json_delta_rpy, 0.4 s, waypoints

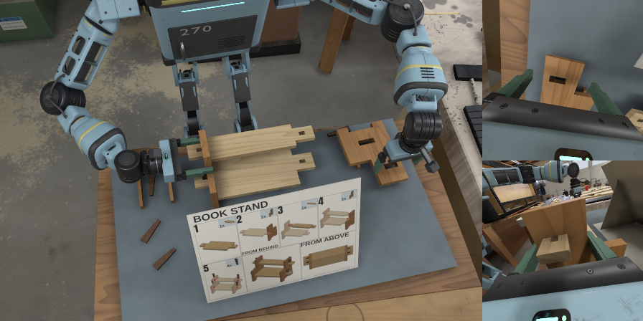R 471 -90 169, 0 100 -8, 100 1 1, 85. L 582 442 112, 0 0 -100, 3 -100 0, 110. Base. Camera 1063 -108 1227, -46 9 -88, 20 98 0

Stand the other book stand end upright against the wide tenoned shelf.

{"right": {"position": {"x": 0.1, "y": -4.0, "z": -8.7}, "rotation": {"roll": -1.0, "pitch": -0.2, "yaw": 0.0}, "grip": 0.68}, "left": {"position": {"x": -0.5, "y": -1.9, "z": -38.5}, "rotation": {"roll": 0.0, "pitch": 0.1, "yaw": -0.4}, "grip": 0.92}}
